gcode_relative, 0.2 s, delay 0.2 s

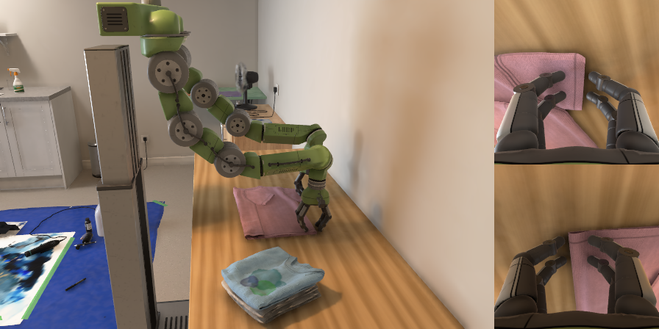R 542 -152 20, -5 0 -100, -100 1 5, 34, tips 18 -25 146, 18 25 147, -18 25 147, -18 -25 147. L 605 122 22, -5 3 -100, 85 -53 -6, 34, tips 19 25 147, 18 -25 147, -18 -25 146, -18 25 147. Base. Camera 168 -1335 688, 11 93 -34, 99 -12 -1

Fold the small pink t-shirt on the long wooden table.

T1 G91 G1 X-0.1 Y0.0 Z-1.4 A0.0 B0.0 C0.0 S33.9
T2 G91 G1 X-0.5 Y-0.4 Z-1.6 A0.0 B0.0 C0.0 S34.9
